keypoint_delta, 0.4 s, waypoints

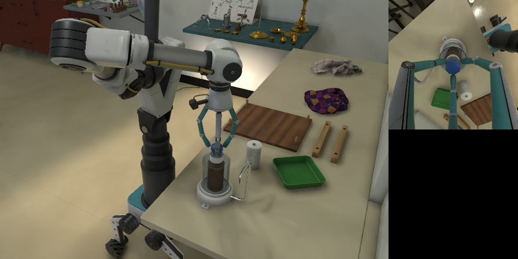R 71 608 831, 0 100 0, 5 0 100, 43, tips 0 -28 199, 25 14 199, -24 14 199. Camera 806, 0 55 84, 100 0 0

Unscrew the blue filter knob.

R500500500458500527545500472t500500500i500500500m500500500
